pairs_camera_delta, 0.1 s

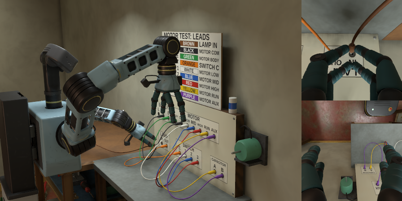R 56 46 1284, 3 98 20, -47 -17 87, 112, tips 19 -66 131, 19 66 131, -19 66 131, -19 -66 131. L 5 206 1984, 69 54 47, -46 -17 87, 7, tips 18 12 131, 19 -12 131, -19 -7 129, -19 7 130. Base. Camera 691, -3 -98 -20

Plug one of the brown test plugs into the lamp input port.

R: position x=+0 y=+0 z=+0 index index_x=+0 index_y=+0 index_z=+0 middle middle_x=+0 middle_y=+0 middle_z=+0 ring ring_x=+0 ring_y=+0 ring_z=+0 | L: position x=+1 y=-1 z=+1 rotation rx=-0.2 ry=-0.5 rz=+0.1 grip=-7 thumb thumb_x=+0 thumb_y=-4 thumb_z=-1 index index_x=+0 index_y=+7 index_z=-2 middle middle_x=+0 middle_y=+2 middle_z=-1 ring ring_x=+0 ring_y=-2 ring_z=-1 | base forward=+0 left=+0 turn_left=+0.0
